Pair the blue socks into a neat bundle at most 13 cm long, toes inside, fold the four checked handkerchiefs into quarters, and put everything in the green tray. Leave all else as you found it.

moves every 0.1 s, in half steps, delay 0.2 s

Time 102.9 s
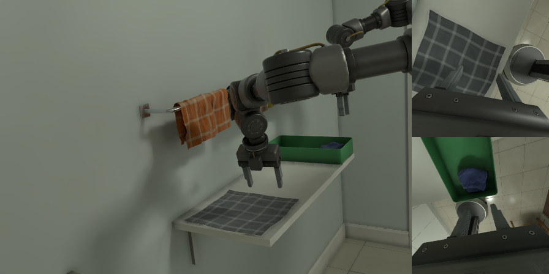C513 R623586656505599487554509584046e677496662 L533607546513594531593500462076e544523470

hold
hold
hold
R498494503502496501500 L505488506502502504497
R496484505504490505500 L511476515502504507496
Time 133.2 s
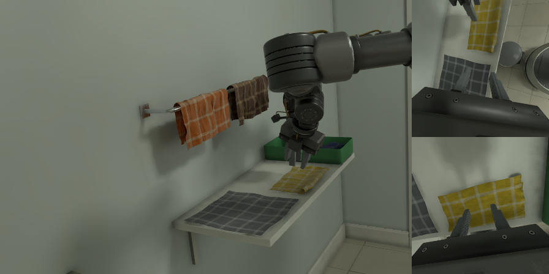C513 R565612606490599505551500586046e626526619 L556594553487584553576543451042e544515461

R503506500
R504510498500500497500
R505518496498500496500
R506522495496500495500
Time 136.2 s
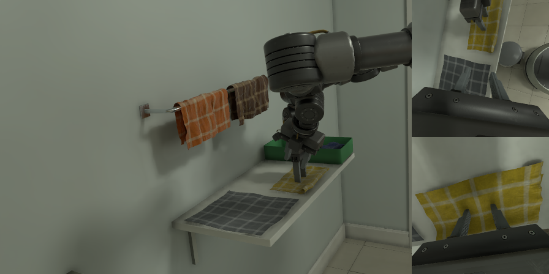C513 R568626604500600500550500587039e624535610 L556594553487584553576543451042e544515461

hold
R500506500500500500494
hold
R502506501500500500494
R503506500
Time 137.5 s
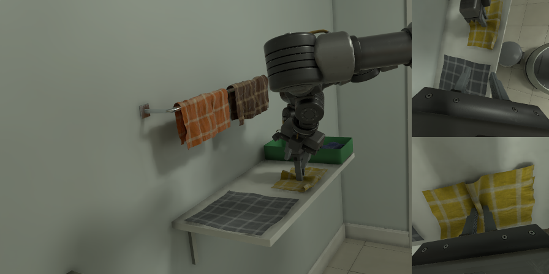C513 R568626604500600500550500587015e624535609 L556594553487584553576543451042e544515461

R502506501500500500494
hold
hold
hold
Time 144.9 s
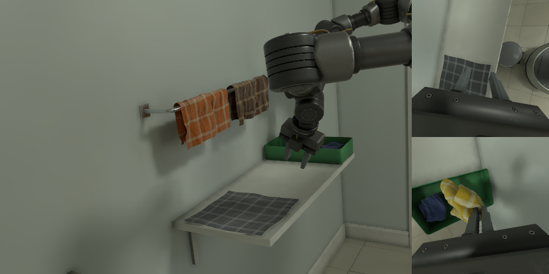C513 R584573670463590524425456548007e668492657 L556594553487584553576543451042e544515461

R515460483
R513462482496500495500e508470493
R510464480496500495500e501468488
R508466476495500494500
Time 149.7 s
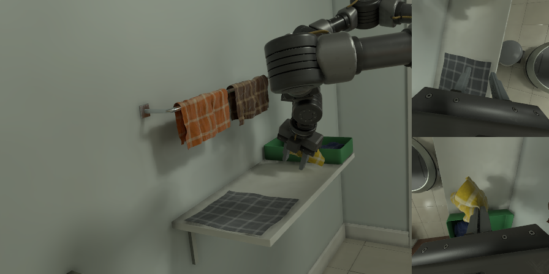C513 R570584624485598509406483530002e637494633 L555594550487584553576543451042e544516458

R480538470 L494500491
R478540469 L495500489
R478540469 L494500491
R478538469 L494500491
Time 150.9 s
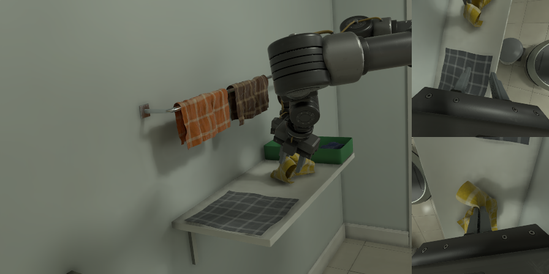C513 R556609604484598510408482534002e622515610 L551594545487584553576543451042e545516451

R480538470500504503500 L498500493
R482538474502504504500 L496500492e500492493
R486536478504502505500 L496500492
R490534483 L495498494
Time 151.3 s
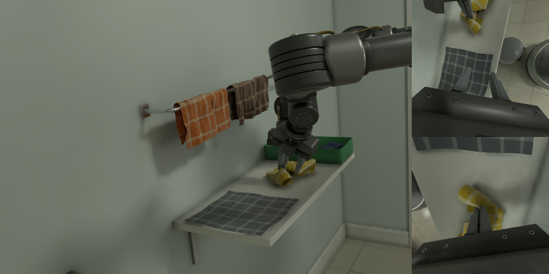C513 R551616598483598511409480537002e619522600 L550594543487584553576542451042e546515449

R493526490502500504500 L498498496
R496518495 L500500497
R500508497500500503500
L500500500
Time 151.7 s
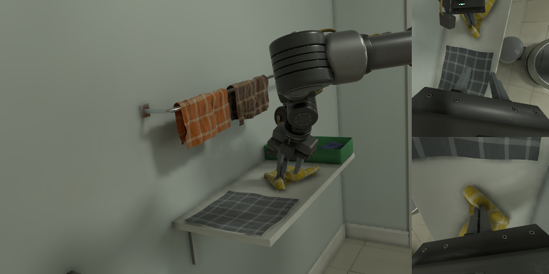C513 R550622595480597513410477537002e618527596 L549594542487584553576543451042e546515448

hold
R500500500
hold
R500500500500500500520 L500500503498500499500
L498500506
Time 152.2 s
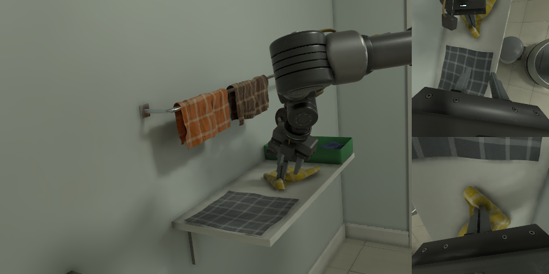C513 R550622595480597513410476537002e618527597 L549594542487584553576543451042e546515448

R500496500500500500532 L497502510497500498500
R500490500 L495504514495500496500
R502484501500502500504 L494504518494498495500
R504478501498502499500 L495506521492498494500
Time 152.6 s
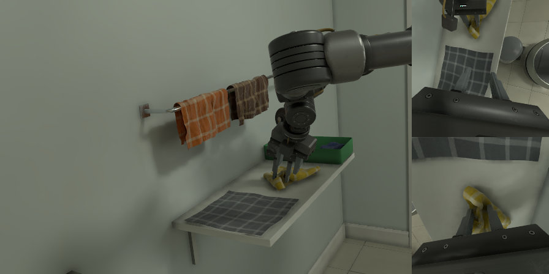C513 R550621595480597513410476537034e618527597 L549595544489585551577540450042e545514451

R508470503496504495500 L492506521492498494500
R511458505495508494500 L491506523492500494500
R514456508494510495503 L491506523492500494500
R519462511492510494500 L492506521490500493500
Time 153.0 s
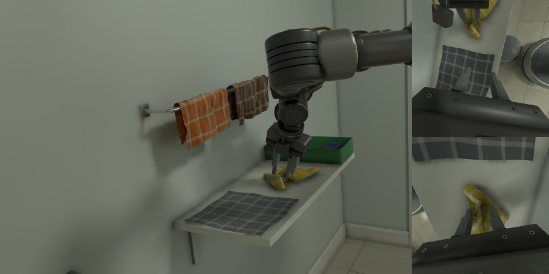C513 R551615595482598512411479540035e618523599 L547596548492588546579534449042e544513459

R524470515489510495500 L494506522492500494500
R524476518490510497500 L492506524492498494500
R528482523490510497500 L492506521492498494500
R530484527490510497500 L492504524492500494500
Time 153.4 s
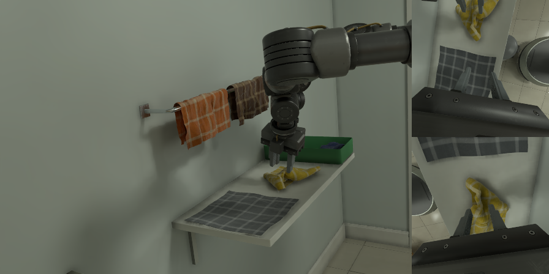C513 R555609598486599506414484548038e621517607 L545597553496591541581527447042e544513467

R534484532488510499500 L494506522492500494497
R537486534488510499500 L494506522492498494500
R541488539487510498500 L494506522492498494500
R543488543488510496500 L491504523492500494500
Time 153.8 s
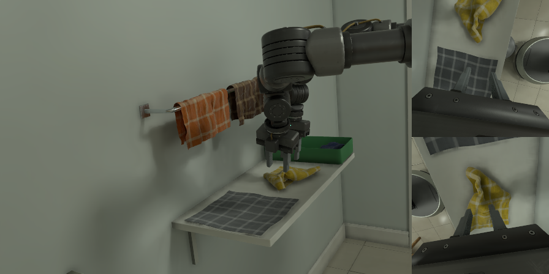C513 R562605604487599500417489555038e626515620 L544599558500594535582520447041e544513475

R546490549490510497500 L491504523492500494500
R549494548488510499500 L492506521492498494500
R548496550488508499500 L493506520492498494500
R543496546490508497500 L494504518494498495500
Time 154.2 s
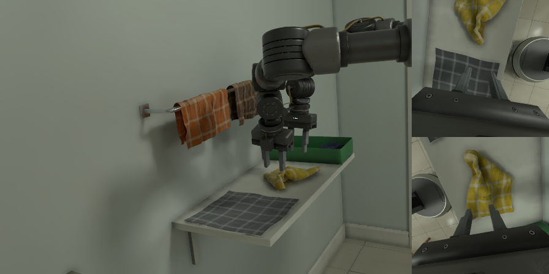C513 R571603613488599493421495561038e635514634 L542600562504595530583513446039e546512484

R535498538492506497500 L497502515495500496500
R526500526496504499500 L496502509497500498500
R517500515497502500500 L496502505
hold
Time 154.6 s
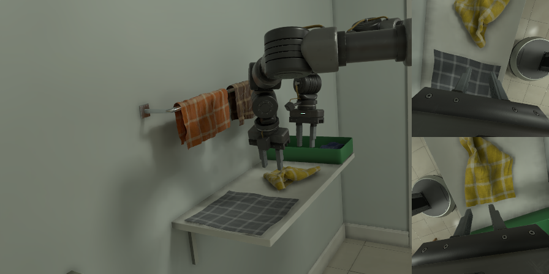C513 R578603621489599488424499565038e642514641 L541600565507596526584509446039e547513489

hold
hold
R498500499501500498500 L503500500503496500500
R498500499 L508500503506490499500
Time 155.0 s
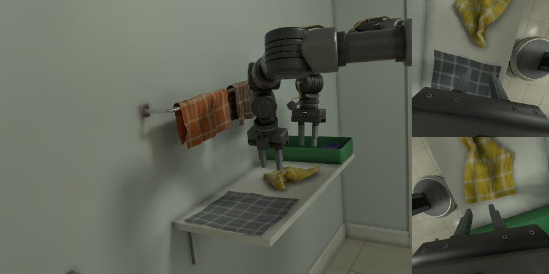C513 R579603622488598487424500565038e644515644 L541601566507596526584509446039e547513491

R498500496501502498500 L512500504508484499500
R498502496502502497500 L516502505510478497500
R498504496504502498500 L516504505512474497500e493510473
R496506495504502498500 L517504507514472498500e495518469
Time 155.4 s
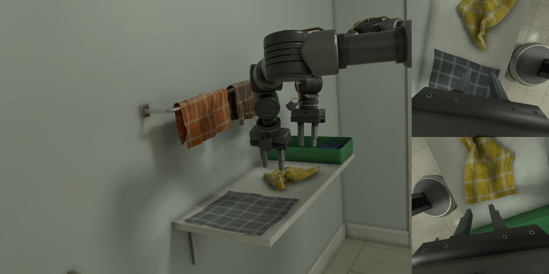C513 R579603622490599488425500566038e643515642 L543601566505595531589510456039e546515487

R498508493502502497500 L517506507516470499500e494522474
R498508496502502497500 L516508509514470498500e497528473
R498510496504502495500 L513510509514470498500e498528479
R498508496505502496500 L512508511514472498500e499524482
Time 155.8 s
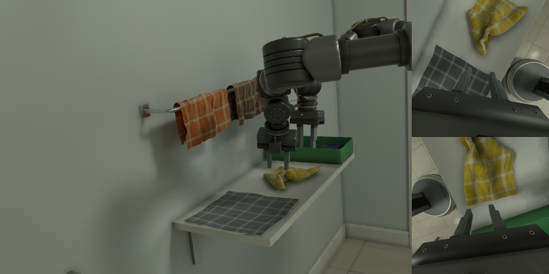C513 R578605621492599490426500567038e640515640 L546602568498591541596512476039e545519481

R499514494 L515512511516472499500
R498510496504502498500 L512510511516470499497
R498512496 L511512513514470498500
R498514496502502497500 L509514511514470498500
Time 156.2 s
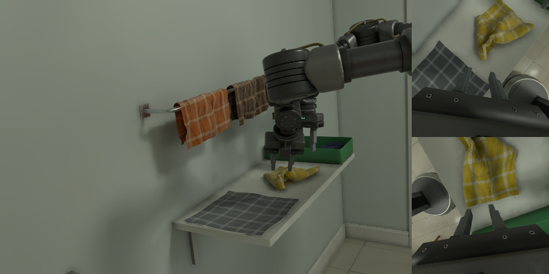C513 R578607620494600493427500568038e638516637 L549604570490586549599513498039e545525478

R500514497502502497500 L508514513514472498500
R500514497504502495500 L508514513516470499500
R500514497505502496500 L508514513516470499500
R500516497 L506514512514472498500
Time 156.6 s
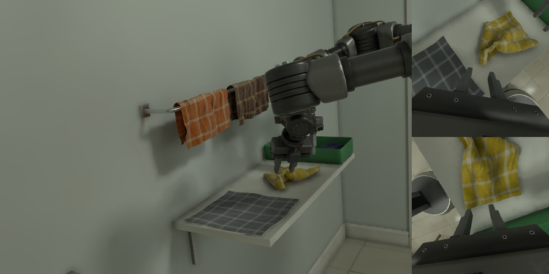C513 R577610619496600495428501569038e636518634 L550607573480581554597510520036e546532478

R500516497504502498500 L506516512514472498500
R500516497502502497500 L508516513514470498500e509530511
R500516497502502497500 L506518512516470499500e511530513
R498516499502502497500 L505516514516472499500e512532514
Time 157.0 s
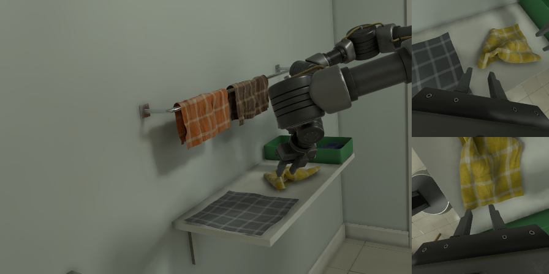C513 R577613619498600498428500570038e634520632 L552610575470576557591505541036e548539479

R500518497504500498500 L505518514513474499500e514536515
R498518499504500498500 L504516515510478500500
R500520500 L501522518506488499500
R498520499 L495524521
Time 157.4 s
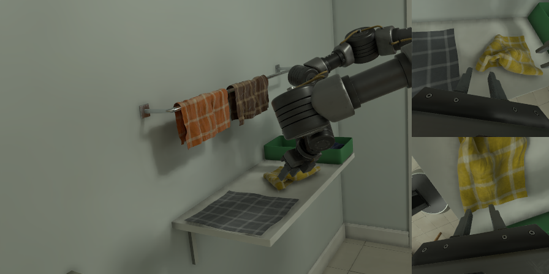C513 R577617618500600500429500570038e632523629 L552614578459571557582501557036e550545482

R500524497 L488526526
R500524497 L484528528
R500522500 L484528528
R502520501 L485522524
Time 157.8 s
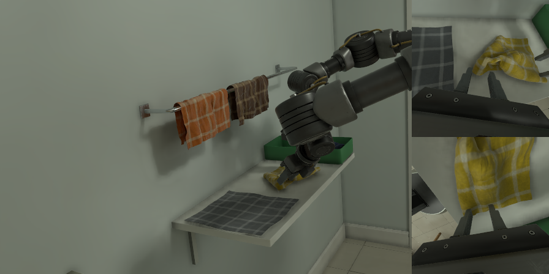C513 R577622618500600500429500570038e631526627 L550619583459571557581500559036e553549486

R500516500 L490516517
R500510500 L492510511
L496506505
hold
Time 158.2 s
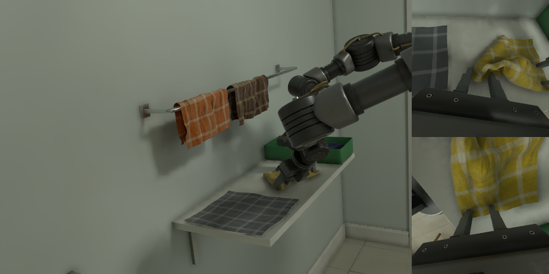C513 R577625618500600500429500570038e631528626 L548623587459571557581500559036e554551489

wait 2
L500500500500500500488
L498500499500500500477
L497500498
L497498498500500500469
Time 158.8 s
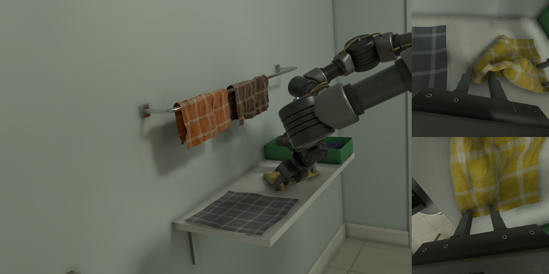C513 R577625618500600500429500570038e631528626 L548624588459571557581500559036e554551490

hold
hold
L500500500
hold
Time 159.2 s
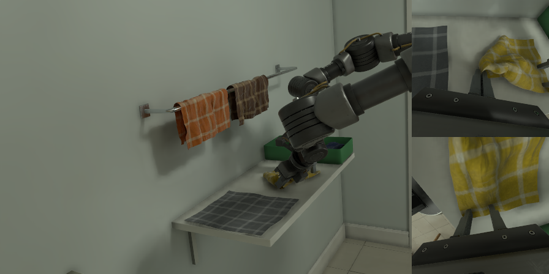C513 R577625618500600500429500570038e631528626 L547623587459571557581500559002e554551489

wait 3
R500502500
R500504500
R500506500
R501506498
R501506498
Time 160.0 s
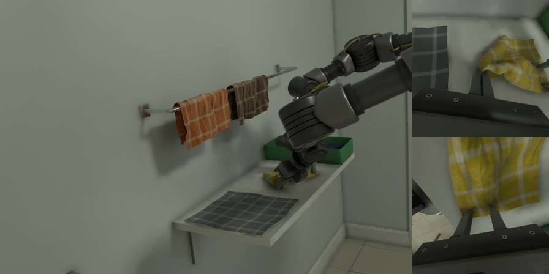C513 R577626618500600500429500570038e631529626 L547624587459571557581500559002e554551489

R500506500
R500506500
hold
R500506500500500500490
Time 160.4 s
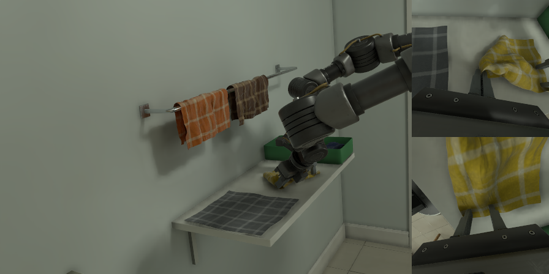C513 R577626618500600500429500570038e631529625 L547623587459571557581500559002e554551489

hold
hold
hold
hold
hold
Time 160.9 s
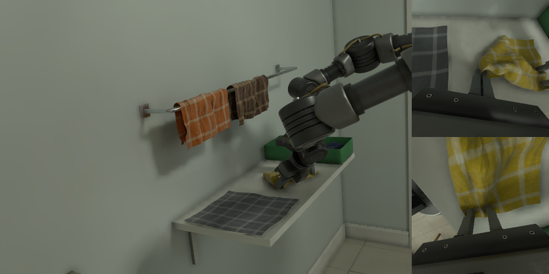C513 R577626618500600500429500570028e631529625 L547623587459571557581500559002e554551489

R500506500500500500490
hold
hold
hold
R500506503500502500491
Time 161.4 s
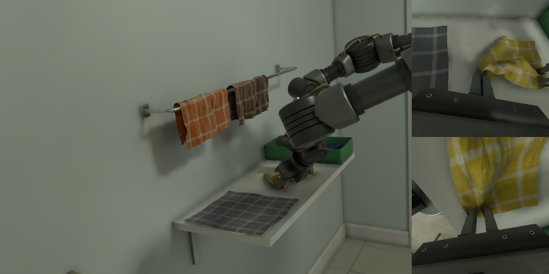C513 R577626618501600500429501570018e630529625 L547623587459571557581500559002e554551489

hold
hold
hold
R500506500500500500495
hold
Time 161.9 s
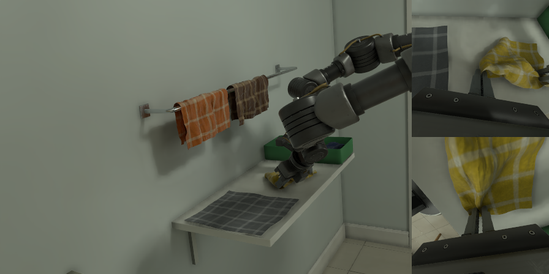C513 R577626618501600500429501571009e630529625 L547623587459571557581500559002e554551489

hold
hold
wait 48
R503498500500498500500 L500494500497502500500e496488505
R502490501 L500486497493504502500e493478510
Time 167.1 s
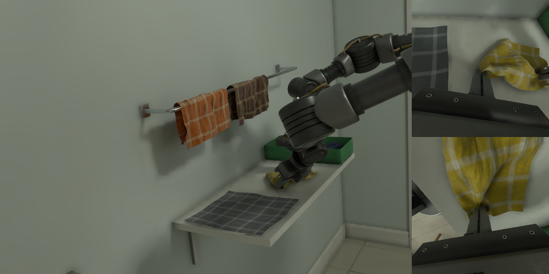C513 R577626618501600500429500571002e630529625 L547623587459571557581500559002e554551489

R500478503500498500500 L498474499488508503500e492470514
R502468501500498500500 L501468498483512503500
R502460501502496501500 L501462498480514503500
R502460504502496501500 L502464497478516504500
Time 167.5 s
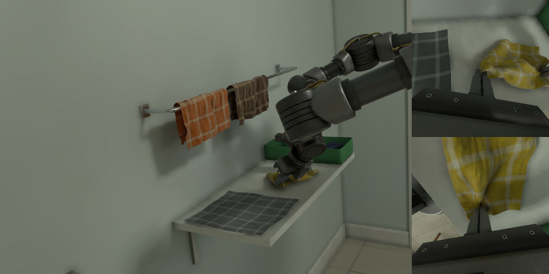C513 R577622618501600500428501570002e631526627 L547619587460574554584505554002e553545491

R501462506500496503500 L500462497478518504500
R499464504500496503500 L500466497479520505500
R499468504502496504500 L501468498479522505500
R499468504504496505500 L501472498479524505500
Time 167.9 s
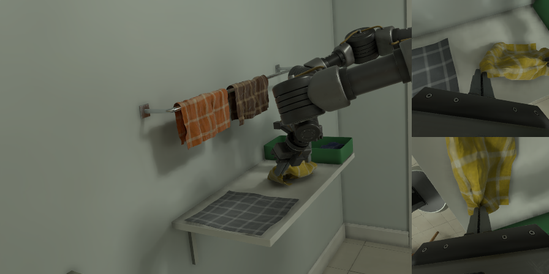C513 R577615619499600501426499567002e633521630 L547611586465581547590515541002e552537496

R499472504505494506500 L500472500481526506500
R500474507505494506500 L500474500481526506500e499458519
R499474509505494506500 L503474500479526505500e501454523
R499474509504496508500 L503476500479526505500
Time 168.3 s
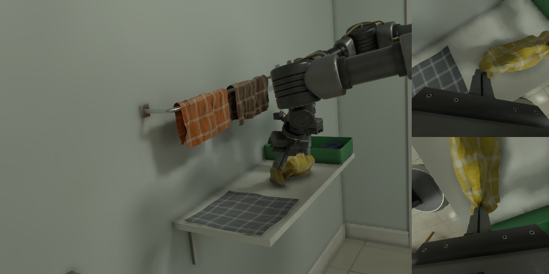C513 R577609620495600504424493564002e635517633 L547606586469586542595523522002e551529500

R496474509504496508500 L503476500481528506500
R497476510507496508500 L500476500482528504500
R496476509505494506500 L500476500482526504500
R496474509505494506500 L500476500481526506500
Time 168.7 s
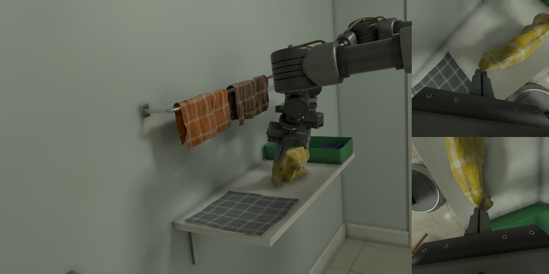C513 R576604622490599507423488562002e637514636 L548602586473589536596528503002e552523504

R496470512504494508500 L500476500481526506500
R499470512506494509500 L500474500479526505500
R498470513506496509500 L499472502481524506500
R495466514509496509500 L499470504483524510500
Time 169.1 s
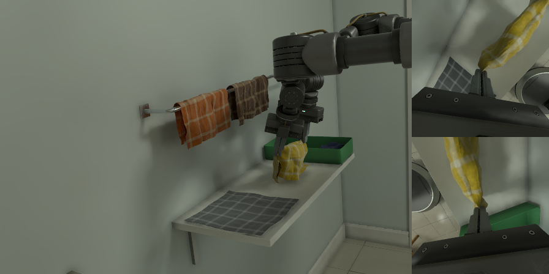C513 R576598625483598510421481558002e640509639 L547596586477593527593530479002e554515510

R494462515509494509500e513468509 L496468505486524512500
R495462516509494511500 L498470506487524511500
R496464519507496510500 L495472506489520509500
R497470518507496508500 L499476509489516509500
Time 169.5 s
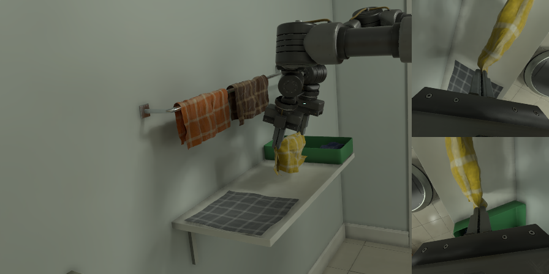C513 R574591628476596515420472553002e643504641 L547590587474594521586533460002e557508515

R496476512505498506500 L497482508492512507500
R497484508504498505500 L499488504496508505500
L497494500498504503500
hold
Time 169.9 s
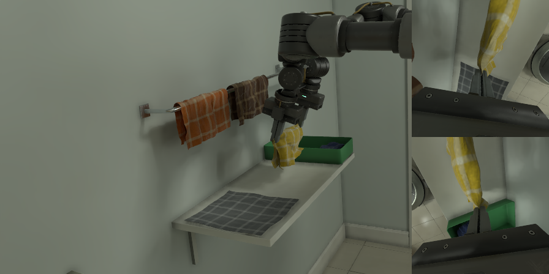C513 R574586631471594518421466551002e645501643 L547586589471594519580534450002e560505518

L500500500
hold
hold
R499500502 L500500500
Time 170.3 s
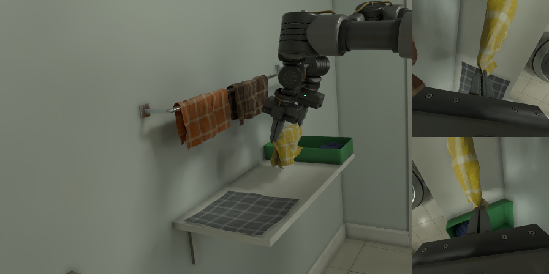C513 R574585631471594518421466550002e645501643 L546586589471594518579534450002e560504518

R494502505502500501500 L495502504502500501500
R489506509502500504500 L487506508503502502500
R481510516505500506500 L481510513504502505500
R476516520506500509500 L475514517506500509500
R475520521506500509500 L474518518507500510500
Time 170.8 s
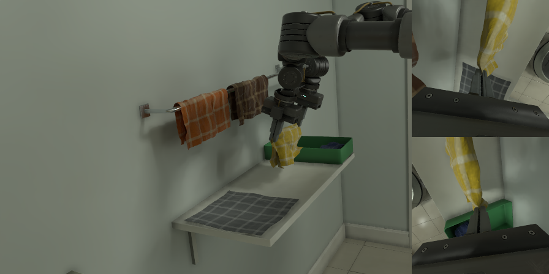C513 R572586632469593519421464550002e645502643 L545586590470593520578536449002e560506519

R477524521507500510500 L475522517507500510500e502512504
R481526516509500511500 L481526513507500510500
R489528509506500512500 L486526509509500511500
R494530505505500511500 L494530505506500509500
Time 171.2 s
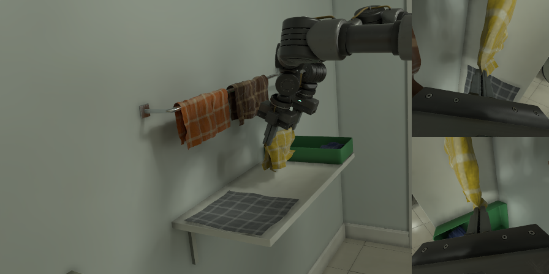C513 R567590636463590524424456548002e644507643 L540591593464590524576543451002e561509520

R499534502504500508500 L500532500504502508500
R502534497504500505500e497520500 L504534498504502505500
R506530495504500505500e499516502 L506532495505500506500
R513528489505500506500e502516504 L511528491505500506500
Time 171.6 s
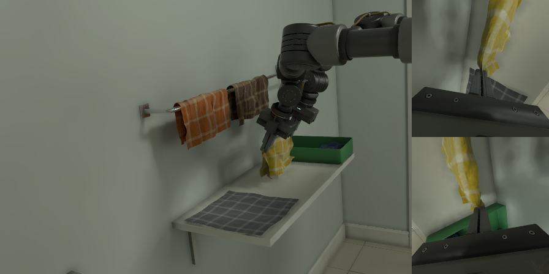C513 R566597637458587527427450547002e645512644 L539597594458587527573550453002e560513519

R521528488504500508500 L519526487504500508500
R525522486504500508500 L523522485504500508500
R526522484504500508500 L527524483504500508500
R525522483504500508500 L525524483505500506500
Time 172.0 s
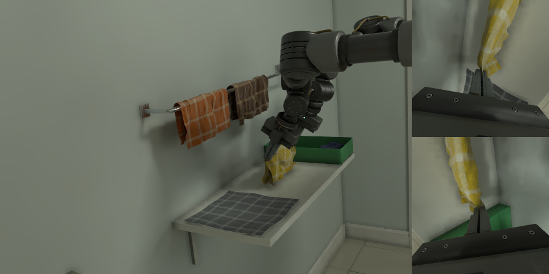C513 R568602635455584529429446545002e646514645 L541602593455584530571554454002e559516518

R523524485506500509500 L523522485505500506500
R523524485507500508500 L523522485506500509500
R523524485507500508500 L523522485506500509500
R522520486506500509500 L522522486506500509500
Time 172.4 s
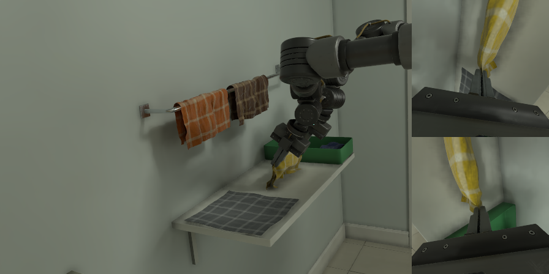C513 R574608632449580532433440543002e648520647 L546608589450580533568560457002e559522517

R523522485506500509500 L522522486506500509500
R523522485506500509500 L523522485506500509500e508520506
R523522485506500509500 L523522485506500509500e507518508
R523520485506500509500 L523522485506500509500
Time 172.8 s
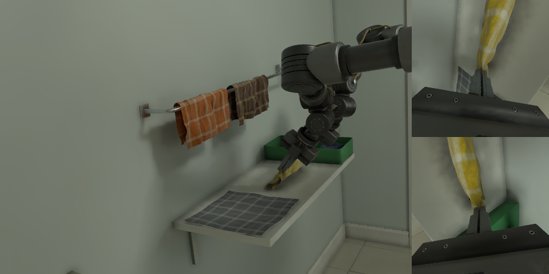C513 R579612629445575536437434540002e649524647 L551612586445575536563566459002e559526517

R523520485506500509500 L523520485506500509500
R523520485506500509500e499520494 L525518483506500509500
R523520485504500508500 L525520483504500508500
R525518483504500505500 L526520484504500508500
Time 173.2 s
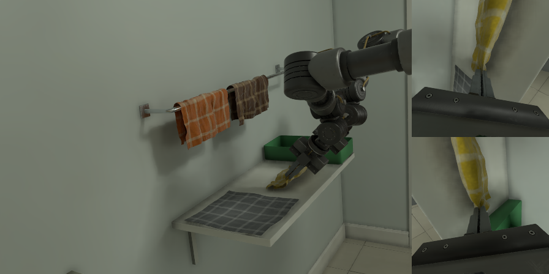C513 R583616626440570539441429538002e650529647 L556616583441570539559571462002e561531518

R526518484504500505500 L525518483504500505500
R523516485504500505500 L523516485504498505500
R521514488504500505500 L519514487502498504500
R514510491 L514510491502500504500
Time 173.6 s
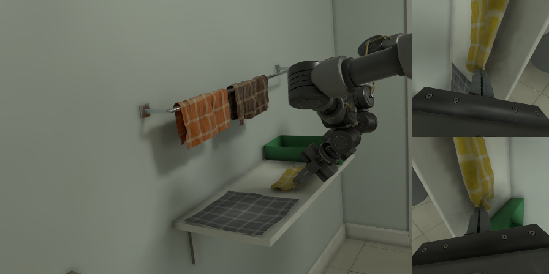C513 R588620623437566541444425536002e650534646 L561620580438566541556575464002e563537519

R509506494 L509506494
R505504496
hold
R501500498
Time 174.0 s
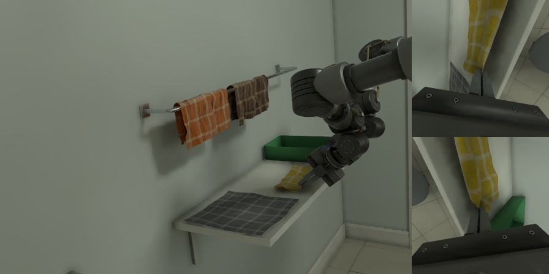C513 R591622621436564541446424535002e650536646 L564622578436565542554576465002e565540520

hold
hold
R500500500502500501512 L500500500500500500512
hold
